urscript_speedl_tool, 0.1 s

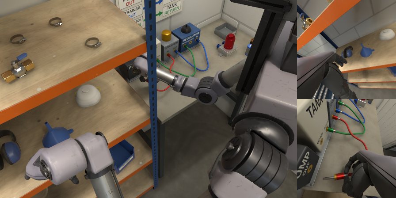R -50 940 877, -51 86 -1, 84 50 24, 0, tips 14 34 108, 21 52 110, 5 45 63, -12 44 56, -28 40 51. L -275 649 272, 0 100 0, 89 0 -46, 96, tips 15 12 123, 26 -105 124, 5 -106 125, -16 -106 122, -40 -102 103. Base. Camera 996, -3 78 63, 100 4 0

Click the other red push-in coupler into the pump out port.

speedl(in_tool([0.012, 0.006, 0.004, 0.00, 0.00, 0.00]), a=5) # right
rq_move(255) # right
set_thumb([0.000, 0.000, 0.000]) # right
set_index([0.000, 0.000, 0.000]) # right
set_middle([0.000, 0.000, 0.000]) # right
set_ring([0.000, 0.000, 0.000]) # right
set_little([0.000, 0.000, 0.000]) # right
speedl(in_tool([0.000, 0.000, 0.000, 0.00, 0.00, 0.00]), a=5) # left
rq_move(0) # left
set_thumb([0.000, 0.000, 0.000]) # left
set_index([0.000, 0.000, 0.000]) # left
set_middle([0.000, 0.000, 0.000]) # left
set_ring([0.000, 0.000, 0.000]) # left
set_little([0.000, 0.000, 0.000]) # left
set_base([0.000, 0.000, 0.00])
